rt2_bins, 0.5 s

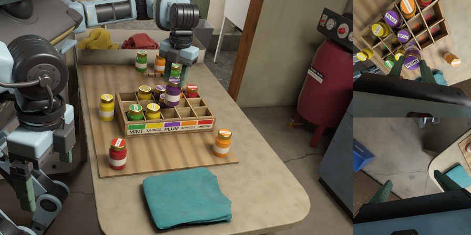R 379 -323 1040, 0 0 -100, 0 100 0, 110. L 481 252 970, 0 -1 -100, 96 -26 0, 42. Base. Camera 625 -697 1470, -10 83 -55, 97 21 13

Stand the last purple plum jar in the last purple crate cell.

0 128 128 128 128 128 128 0 129 127 98 129 131 128 177 128 128 128
